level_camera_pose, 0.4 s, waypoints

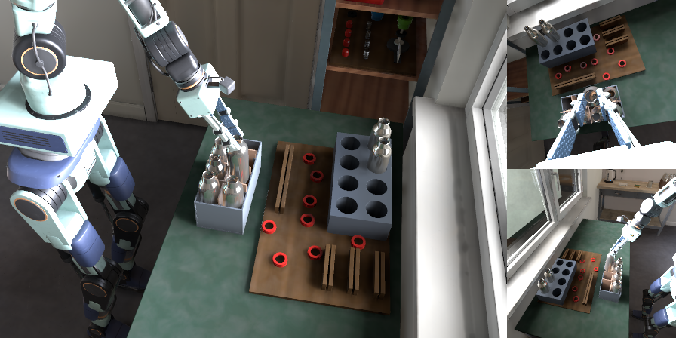R -35 825 831, 44 90 1, -17 9 -98, 27. Base. Camera 1101, 1 75 66, 100 -1 0
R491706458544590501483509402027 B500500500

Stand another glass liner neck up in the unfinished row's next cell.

R491716462542591494483501401021
